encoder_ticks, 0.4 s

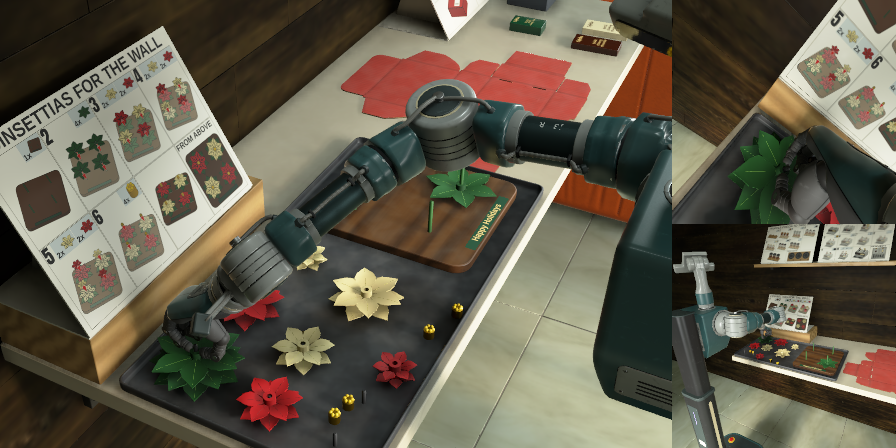R joints 84 8 -108 72 50 -60 83, 650 82 31, 0 -1 -100, 100 -1 0, 4, tips 18 32 106, 18 60 107, 6 43 70, -10 40 62, -21 40 56. Torso joints 729. Base. Camera 32 806 955, 38 -71 -60, -88 -47 -1
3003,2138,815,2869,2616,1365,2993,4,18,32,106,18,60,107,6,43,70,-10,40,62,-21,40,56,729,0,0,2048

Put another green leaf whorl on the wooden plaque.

3048,2155,824,2906,2652,1337,2986,0,18,39,103,19,52,104,6,43,66,-10,40,58,-21,40,54,733,0,0,2048
